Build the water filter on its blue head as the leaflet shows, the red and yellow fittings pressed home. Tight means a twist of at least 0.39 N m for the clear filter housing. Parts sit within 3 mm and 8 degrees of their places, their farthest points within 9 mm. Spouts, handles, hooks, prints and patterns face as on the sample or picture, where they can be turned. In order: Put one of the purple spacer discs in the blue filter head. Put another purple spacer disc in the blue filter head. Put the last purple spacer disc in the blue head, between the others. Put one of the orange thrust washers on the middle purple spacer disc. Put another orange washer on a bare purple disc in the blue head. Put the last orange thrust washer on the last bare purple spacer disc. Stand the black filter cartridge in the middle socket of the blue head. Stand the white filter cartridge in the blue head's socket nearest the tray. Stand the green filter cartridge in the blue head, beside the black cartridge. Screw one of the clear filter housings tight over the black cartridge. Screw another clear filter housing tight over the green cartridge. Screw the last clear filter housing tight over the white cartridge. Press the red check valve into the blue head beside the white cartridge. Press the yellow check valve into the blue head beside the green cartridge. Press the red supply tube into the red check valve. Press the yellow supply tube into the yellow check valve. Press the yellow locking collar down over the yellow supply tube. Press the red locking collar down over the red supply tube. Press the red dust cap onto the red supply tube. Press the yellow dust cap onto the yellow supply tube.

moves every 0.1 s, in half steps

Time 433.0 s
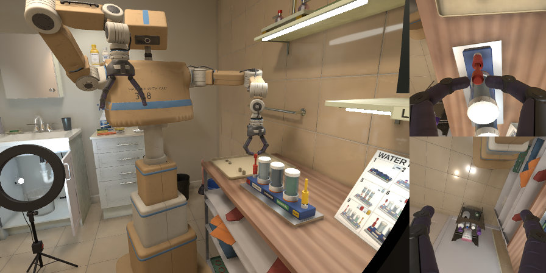C513 R426513452500600500586500551126t500426646i500574647e373441442 L559582506500600500596500529020t500518630i500482631e562491554

hold
hold
hold
Lt500494500i500505500
hold
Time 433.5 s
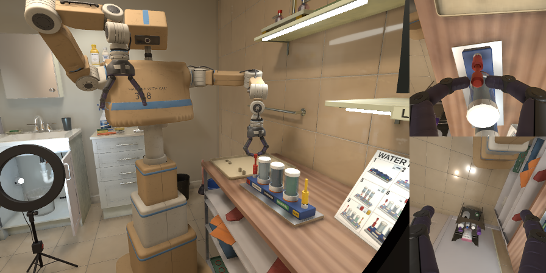C513 R426513452500600500586500551126t500426646i500574647e373441442 L559583506500600500596500529018t500517630i500482631e562491554

Li500505500
Lt500501499i500502499
Lt500498497i500506496
Lt500496496i500509494
Lt500494497i500510495
Lt500494497
L498494501
hold
